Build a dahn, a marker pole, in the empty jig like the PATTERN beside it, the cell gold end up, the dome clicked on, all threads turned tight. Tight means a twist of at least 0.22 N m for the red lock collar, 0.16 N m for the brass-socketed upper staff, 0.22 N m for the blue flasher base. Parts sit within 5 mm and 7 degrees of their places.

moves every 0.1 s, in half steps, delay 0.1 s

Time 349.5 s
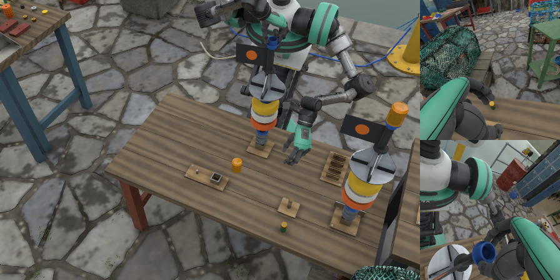C549 R551719565500600500595500532032t515523624i523570625m506570625r490540566l478539559e490719608 L566804491458590496492501600044t515482625i524424626m506423626r490460566l479461559e651784567

Ri500495499r500500497l501501497
Rt501511498m500493498r500500497l501501497
hold
Ri499495499r500500497l500500498
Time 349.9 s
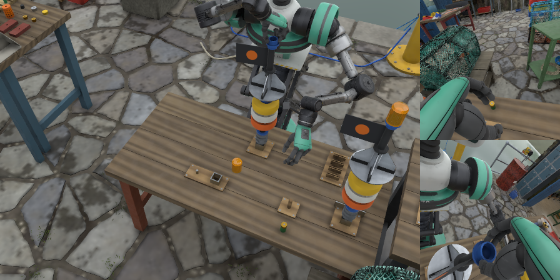C549 R551719565500600500595500532030t515524624i524569625m506570625r490540561l479540555e490719608 L566804491458590496492500600044t515482625i524424626m506423626r490460566l479461559e651784567

Rt501512497r500501497l500500498
Rl500500498
R500498500500502500500t501513497i499494499m500492498r500501498l500501498
R500498500500524500500r500501498e477494516
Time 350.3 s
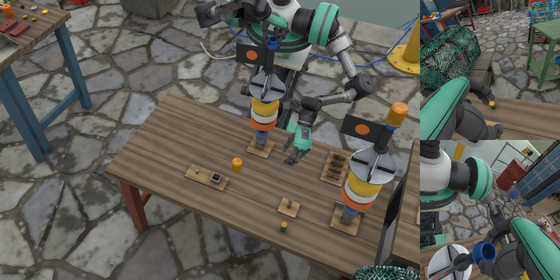C549 R551719565500600500595500532030t515525624i524569625m506570625r490541558l479540553e490719608 L566804491458590496492500600044t515482625i524424626m506423626r490460566l479461559e651784567

R500498500500554500500l500501499
R499498503500578500500t502515496i499493498m499491497r500501499l500501499
R499498503500594500500r500501499e436480556
R500498500500602500500
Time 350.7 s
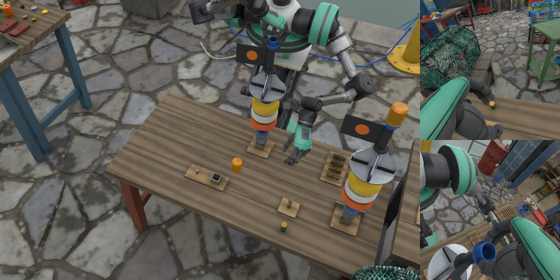C549 R552719565500600500600500497030t515525624i523569625m506570625r490541557l478541551e482718613 L566804491458590496492500600044t515482625i524424626m506423626r490460566l479461559e651784567

R500498500500604500500r499501499
R503498501498602501500
R502498499498602501500e501436553
R500498500500602500500
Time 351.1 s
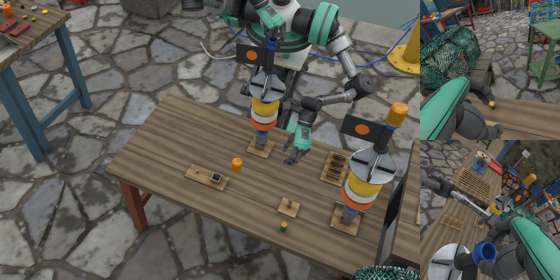C549 R552719565500600501571501429030t515525624i523569625m506569625r490543556l478542551e474709625 L566804491458590496492500600044t515482625i524424626m506423626r490460566l479461559e651784567

R500498500500602500500
R502500499500602500500e557430526
R502500499500604500500
R500500500501604502500
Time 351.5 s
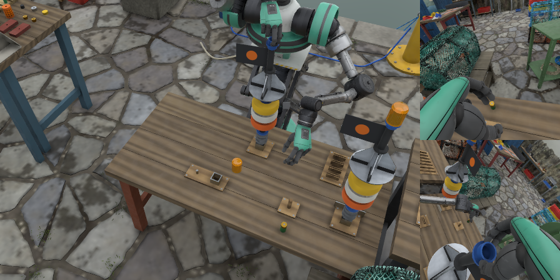C549 R552719565501600500493501400030t515525624i523569625m506569625r489543556l478542551e485691634 L566804491458590496492500600044t515482625i524424626m506423626r490460566l479461559e651784567

R500500500501602502500e594454496
R499500498500602500500
R499500498500602500500
R500500500501594502500
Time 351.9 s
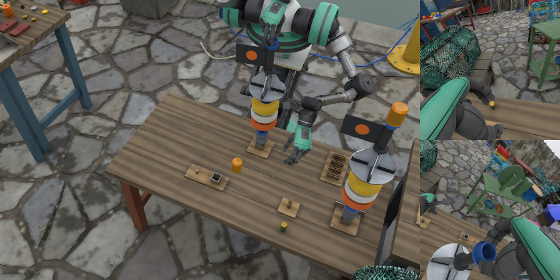C549 R551719565501600500425501433030t515524624i523569625m506569625r489543556l478542551e505684631 L566804491458590496492501600044t515482625i524424626m506423626r490460566l479461559e651784567

R500500500501582502500t502514497i499494499m500493498e580500481
R500500500500556500500t501506499i500498500m500497499e560496495
R498500501500526500500t500499500i500501500m500501500
R498500501500482500500t500499500e480502501
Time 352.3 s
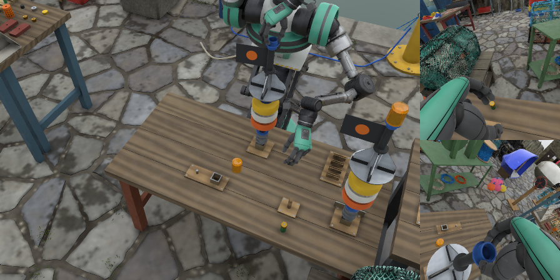C549 R552719565500600500402500479031t515524624i524569625m506570625r489543556l478542551e518684629 L566804491458590496492500600044t515482625i524424626m506423626r490460566l479461559e651784567

R498500501500440500500t500499500i500502500m500502500
R498500501500410500500t500498500i500502500m500502500
R499500503499394498500t500496500i500504500m500504500
R501498502499388498500t500494500i500505500m500505500r500500503l501498504
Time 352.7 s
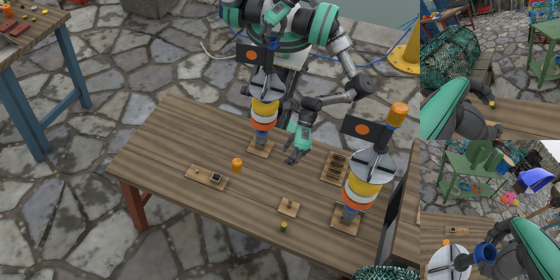C549 R552720564500600501417500444035t515522624i524571625m506572625r489543556l478542551e507684631 L566804491458590496492500600044t515482625i524424626m506423626r490460566l479461559e651784567

R501498502499388498500t500496500r500499504l500499503e397538512
R501498502500388500500i500503500r501498507l501498506
R501498502500388500500r500499504l500499503
R500498500499388498500r500501504l500500503e429572481
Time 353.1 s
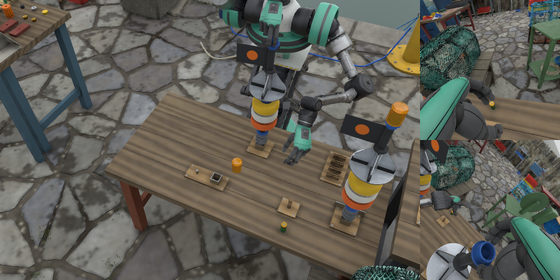C549 R552719565499600501496501400045t515517624i524576625m506576625r490541561l478540556e481696632 L566804491458590496492501600044t515482625i524424626m506423626r490460566l479461559e651784567

R498500501501388497500t500502500m500499500r500499504l501500503
R498500501501388497500t500505500i500496500m500495500
R500500500501390497500t500505500r500499502l501499502e493566450
R500500500501398497500t500505500m500495500
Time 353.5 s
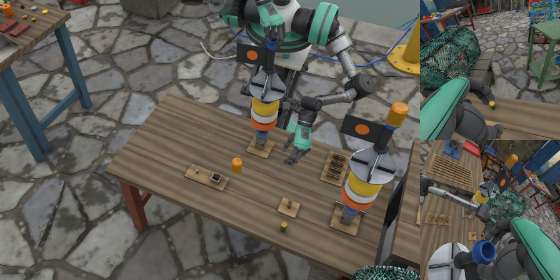C549 R551719565499600500563501423042t515518624i524576625m506575625r490540566l479539559e474708626 L566804491458590496492501600044t515482625i524424626m506423626r490460566l479461559e651784567

R500500500499408498500t500504500i500496500m501495500
R500500500499438498500t500504500m501495500
R501500502500474500500t500504500i500496500m500495500
Rt500502499i500501500m500499499
